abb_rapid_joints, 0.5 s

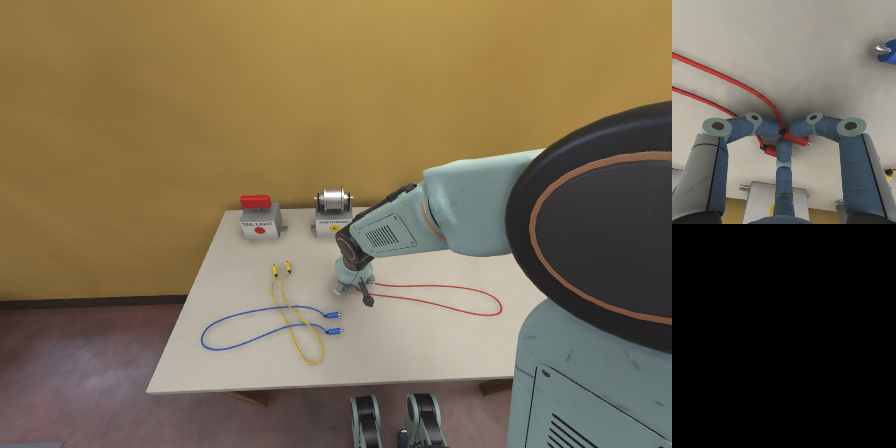R joints -23 11 123 -18 26 -39, 390 151 3, 19 1 -98, 23 97 6, 13, tips 0 -14 133, 13 8 133, -13 7 133. Torso joints 132. Base. Head -2 46. Camera 67 207 582, 69 -3 -72, -4 -100 0
MoveAbsJ [-22.6,11.3,122.6,-17.9,26.0,-39.1], vmax, fine, tool0;
g_MoveTo 13.3;
Set_thumb [0.0,-14.4,132.8];
Set_index [12.9,7.5,132.9];
Set_middle [-12.7,7.2,132.7];
Set_torso [132.0];
Set_base [0.0,0.0,0.0];
Set_head [-2.4,46.5];

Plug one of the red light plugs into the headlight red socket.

MoveAbsJ [-22.6,11.4,122.6,-18.0,25.9,-39.0], vmax, fine, tool0;
g_MoveTo 0.0;
Set_thumb [0.0,-12.9,131.8];
Set_index [10.0,5.5,130.9];
Set_middle [-10.4,6.0,130.8];
Set_base [-0.2,0.0,0.0];
Set_head [-2.4,46.3];
